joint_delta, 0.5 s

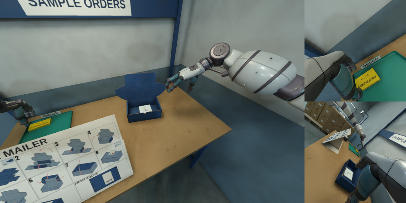R joints 106 49 -70 92 123 -69 -70, 742 -130 232, 15 26 -96, -25 94 21, 119, tips 21 -14 152, 30 124 155, 6 131 154. L joints 122 95 -105 96 58 -54 47, 597 786 84, -5 8 -100, -82 -58 0, 69, tips 21 -13 153, 29 -102 155, 6 -103 154. Torso joints 424. Base. Head 3 40. Camera 225 4 567, 76 4 -64, 5 -100 0

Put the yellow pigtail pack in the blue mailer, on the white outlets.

R500500500500500500501500i500505498m500500500 L454488473480479574546501t500500500i500500500m499500501 B500500500
